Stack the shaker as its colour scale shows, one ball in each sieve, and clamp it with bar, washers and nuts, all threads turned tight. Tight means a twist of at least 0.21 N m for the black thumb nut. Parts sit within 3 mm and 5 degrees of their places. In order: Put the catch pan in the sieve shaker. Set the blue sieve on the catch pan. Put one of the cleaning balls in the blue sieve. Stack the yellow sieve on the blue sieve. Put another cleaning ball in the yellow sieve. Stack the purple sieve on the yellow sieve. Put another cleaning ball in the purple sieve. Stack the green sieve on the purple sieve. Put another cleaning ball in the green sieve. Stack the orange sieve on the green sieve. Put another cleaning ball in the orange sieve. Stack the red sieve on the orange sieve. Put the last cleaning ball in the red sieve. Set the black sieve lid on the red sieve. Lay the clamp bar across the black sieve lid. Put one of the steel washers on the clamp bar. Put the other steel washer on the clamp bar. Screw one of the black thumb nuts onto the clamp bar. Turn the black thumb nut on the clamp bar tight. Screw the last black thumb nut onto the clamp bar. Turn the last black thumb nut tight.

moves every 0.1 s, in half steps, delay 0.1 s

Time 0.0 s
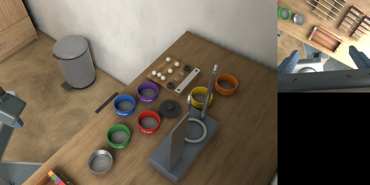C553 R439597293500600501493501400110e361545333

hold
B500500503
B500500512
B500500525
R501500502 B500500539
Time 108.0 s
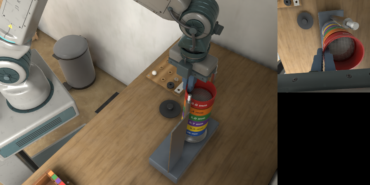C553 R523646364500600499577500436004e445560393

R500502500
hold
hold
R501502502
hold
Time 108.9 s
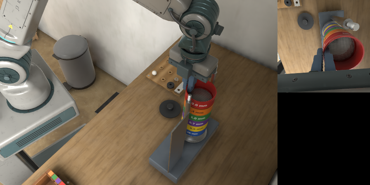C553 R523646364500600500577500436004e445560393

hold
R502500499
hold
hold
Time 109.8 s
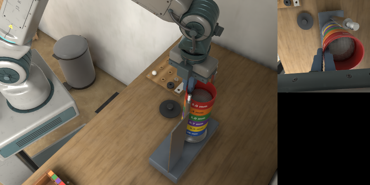C553 R524647364500600500577500436004e445560393

hold
hold
hold
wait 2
R500480500
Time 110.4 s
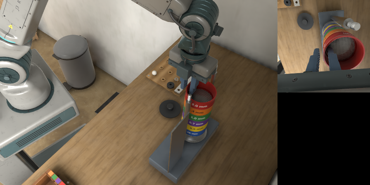C553 R523647364500600500577500436018e445560393

R498460501
R489444509
R477446520500500500514
R456466541
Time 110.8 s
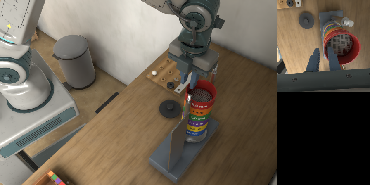C553 R522638365501600500577500436018e440557393

R439494562
R441524578
R455546583
R474566584
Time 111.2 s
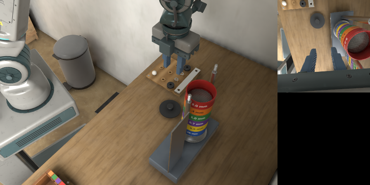C553 R511639378501600500577500436032e429551396

R482574582
R488578583
R488578583
R488578580
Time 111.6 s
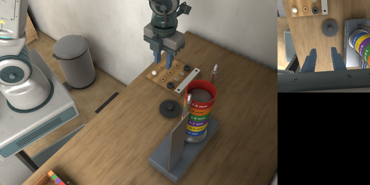C553 R507654396500600500576500436032e431553402

R488576580
R488576580e527524548
R488578583
R488578583
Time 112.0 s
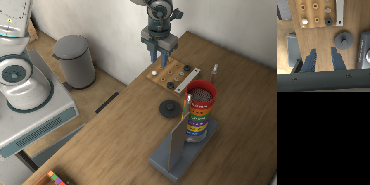C553 R504671412500600500576500436032e436558412

R489578577
R490578563
R493576546
R497560525
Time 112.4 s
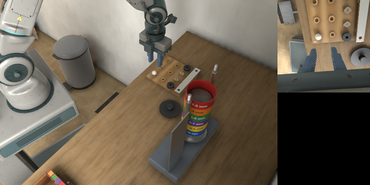C553 R502687427500600500576500436032e443565421

R499542511
R500524503
R500514500
hold
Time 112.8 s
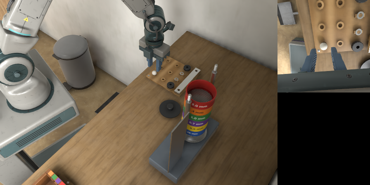C553 R502695430500600500576500435032e447569422

hold
hold
R500512500
R498524501
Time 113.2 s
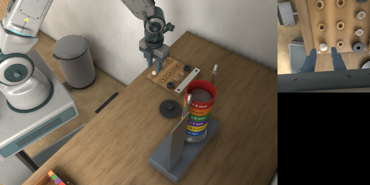C553 R502697429500600500576500435032e447569422

R500530500
R500528500
R500522500
R500516500
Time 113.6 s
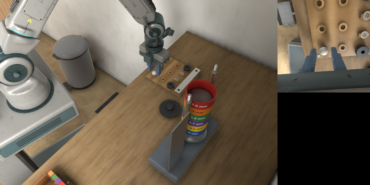C553 R502702430500600500576500436032e451572423

hold
hold
hold
R500500500500500500483
hold
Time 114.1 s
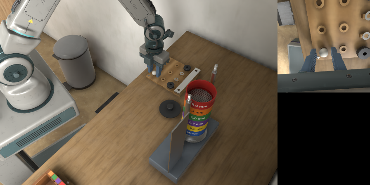C553 R501703430500600500576500436032e451573423

hold
hold
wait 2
R500480500
R500458497
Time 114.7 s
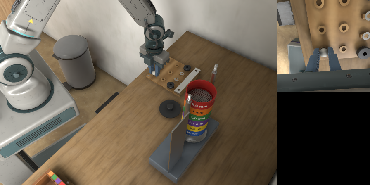C553 R501703430500600500576500436018e450572423

R501430484499500498500
R504414469498500497500
R511408449495500496500
R513414432495500496500
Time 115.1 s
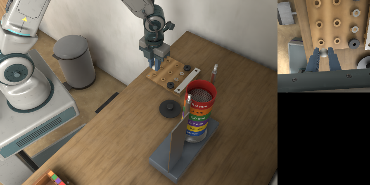C553 R502688425502600499576498436018e441563418

R514420423495500496500
R515422421495500494500
R515422421495500494500
R516422422494500495500
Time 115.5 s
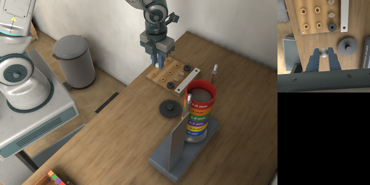C553 R505671409506600496576493436018e433556409

R517422421495500496500
R516422422495500496500
R515422421495500494500
R516422422495500494500
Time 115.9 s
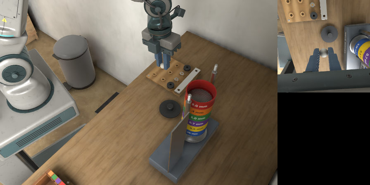C553 R509654393509599492576488436018e427551402

R517424421495500494500
R522428420495500496500e491494485
R535440418495500496500e514504492
R552460420495500496500
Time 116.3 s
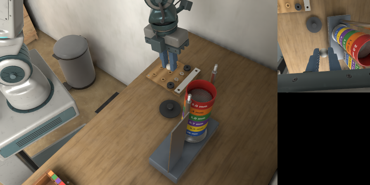C553 R513638376513599489576483437018e425550398

R562484427
R562500440499500498500
R548506458
R532506473
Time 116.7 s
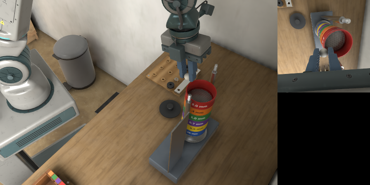C553 R525635362514598488575481437018e437556396

R518502484
R511500491
hold
hold
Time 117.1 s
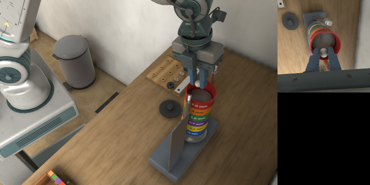C553 R529636359515598488575481437018e440557395

hold
R503520498
R506540495
R508550494
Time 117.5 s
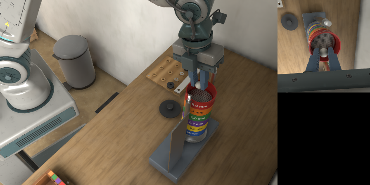C553 R530640358515598487575481437018e442558395

R508544494
R505532496
R503522498
R502510499
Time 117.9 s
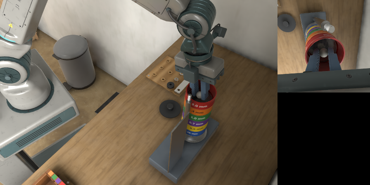C553 R531647357515598487575481437018e445560394

hold
hold
R500500500500500500510
R500500500500500500507
hold
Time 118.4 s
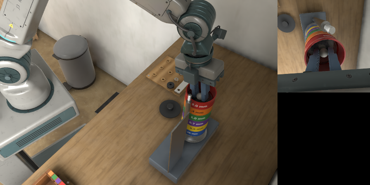C553 R531648357515598487575481437028e445560394

hold
hold
hold
R497482502
R492462506
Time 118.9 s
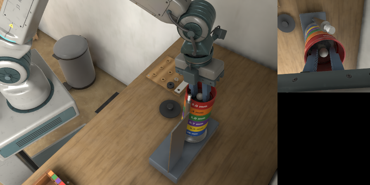C553 R531647357515598487575481437025e445560394

R486444511
R476440518
R461458535
R446484552500500500513
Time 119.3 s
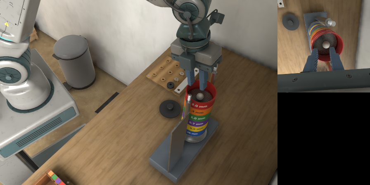C553 R526636362515598488575481437025e437555395

R446520562502500503500
R459548562506500508500
R477574558507500510500
R488588553507500510500
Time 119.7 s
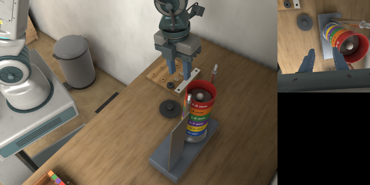C553 R517644374511599491576486436038e431553398

R492596549509500508500
R495598542510500510500e550530522
R495600536509500511500e555534518
R496602531507500510500e557538512
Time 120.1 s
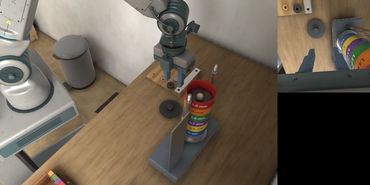C553 R516665383504600496577495436038e441559402

R496604521508500507500e556540504
R498602514505500504500
R499592508
R499580506
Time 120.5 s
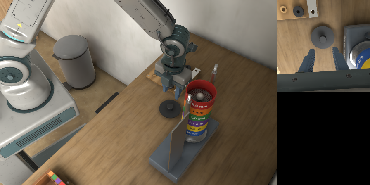C553 R515686387500600500576500436038e453567403

R498558501
R500536500
R500520500
R500512500
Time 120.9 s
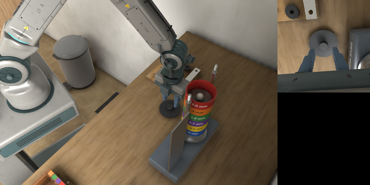C553 R515695387500600500576499436038e458572403

R502504499501500502500
R500500500
hold
hold
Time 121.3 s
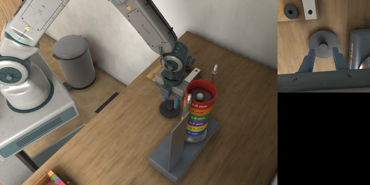C553 R515696387500600500576500436038e458572403

R500512500
R500524500
R500532500
R498532501
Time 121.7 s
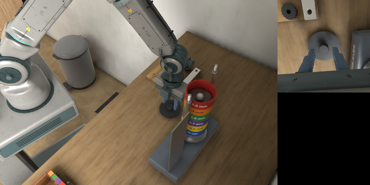C553 R515700387500600500576500435038e460574402

R498524501
R500516500
R500508500
hold
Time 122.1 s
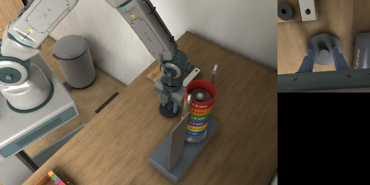C553 R515704387500600500577500436038e463577402

R500500500
R500498500500500500477
hold
R500500500
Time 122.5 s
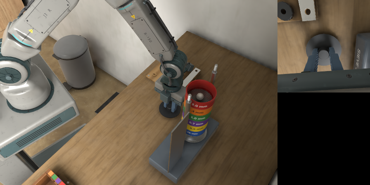C553 R515704387500600500577500436023e462577402

hold
R502500499500500500491
hold
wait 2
R498480501
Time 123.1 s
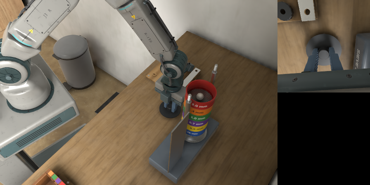C553 R515704387500600500577500436023e463577402

R498458501
R499428498
R499408498
R500394500e443450508
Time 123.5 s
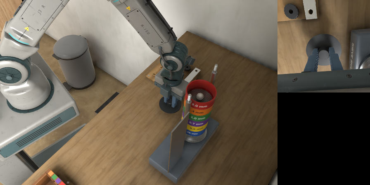C553 R515691387500600500576500436023e455569402

R500390500
R500390500500500500500
R498392494
R495392491
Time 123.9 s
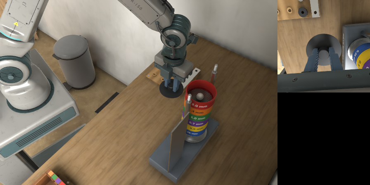C553 R515668387500600500577500436023e443560402

R493392485
R491394479
R490398467
R496408452
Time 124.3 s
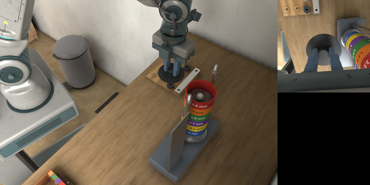C553 R513645382500600501577500436023e433554398

R510422437
R535446428
R557466423
R566486432
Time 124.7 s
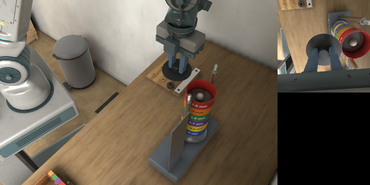C553 R519633368500600501577501436023e438556394

R563496441
R547502459499500498500
R530502474
R517500487
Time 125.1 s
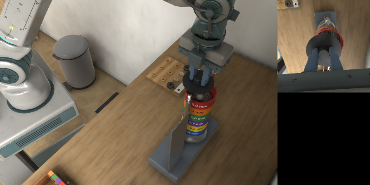C553 R530632358500600500577500436023e448562390

R510500493
R505500496
hold
hold
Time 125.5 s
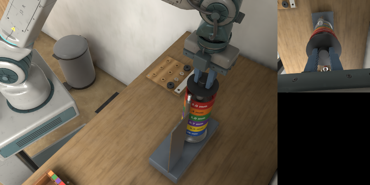C553 R531632357500600500577500436023e450563389

hold
R500514500
R501526502
R500528503e507506510
R501522502
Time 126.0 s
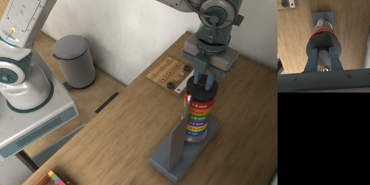C553 R531636358500600500577500436023e450564390

R498518501
R499516498
hold
R500504500
